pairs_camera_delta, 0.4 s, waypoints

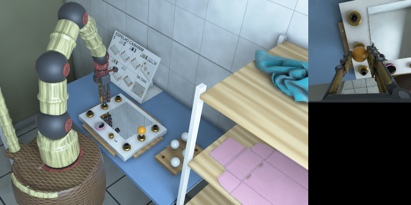R -282 -29 1830, -4 75 67, 59 56 -58, 42. Base. Camera 1307, 5 -75 -66

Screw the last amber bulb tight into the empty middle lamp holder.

position x=+1 y=+1 z=+1 rotation rx=-2.1 ry=+41.5 rz=+37.1 grip=-3 | base forward=+0 left=+0 turn_left=+0.0
